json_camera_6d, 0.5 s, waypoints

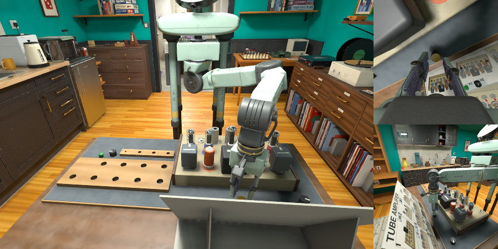R 161 192 566, 2 88 48, 82 26 -51, 34. Base. Camera 514, -2 -88 -48
{"arm": {"position": [0.161, 0.192, 0.566], "rotation": [0.568, -0.405, 0.717, 0.823, 0.260, -0.505], "gripper": 0.034}, "base": [0.000, 0.000, 0.000]}

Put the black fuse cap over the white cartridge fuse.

{"arm": {"position": [0.161, 0.213, 0.578], "rotation": [0.568, -0.406, 0.716, 0.823, 0.261, -0.504], "gripper": 0.033}, "base": [0.000, 0.000, 0.000]}
